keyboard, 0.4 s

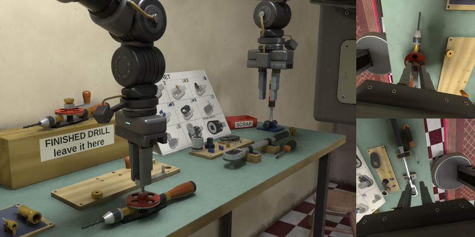R 241 144 999, 0 100 0, 75 0 -66, 22. L -70 252 672, 0 100 0, -60 0 80, 22. Camera 1033, 0 20 98, 100 0 0

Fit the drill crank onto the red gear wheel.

L> d2 f5 q1 x10
